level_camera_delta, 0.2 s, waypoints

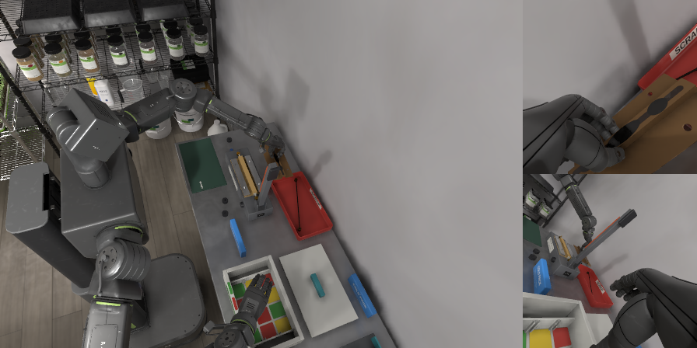R 42 937 267, 17 89 42, 34 -45 83, 81, tips 13 -11 103, 18 89 104, 3 89 105, -11 90 102, -24 88 86. L 133 1050 881, 0 100 0, -95 0 -31, 13, tips 12 -26 104, 20 -52 106, 5 -52 105, -8 -36 47, -18 -35 43. Base. Camera 1978, 5 80 59, 100 -7 0

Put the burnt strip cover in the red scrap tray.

R500500500t500500500i500500500m500500500r500500500l500500500 L523500451500502500487t502483494i499509497m500508496r500501500l500500500 B500500500
